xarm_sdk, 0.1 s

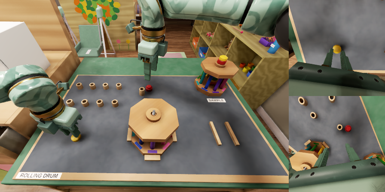R 575 -24 168, -1 0 -100, 92 -40 -1, 54. L 398 242 52, 1 0 -100, -22 -98 0, 24. Base. Head 0 46. Camera 196 0 441, 69 0 -73, 0 -100 0
right.set_servo_cartesian([575.4, -23.7, 168.0, -179.5, 0.0, 66.6])
right.set_gripper_position(418)
left.set_servo_cartesian([397.7, 242.4, 51.6, -180.0, -0.5, -12.5])
left.set_gripper_position(183)
base.move(0.0, 0.0, 0.0)
head.move(0.0, 46.4)

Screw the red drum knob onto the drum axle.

right.set_servo_cartesian([613.8, -23.0, 143.8, -179.9, -0.2, 75.8])
left.set_servo_cartesian([397.7, 242.4, 51.5, -180.0, -0.4, -12.5])
base.move(-0.1, 0.0, 0.0)
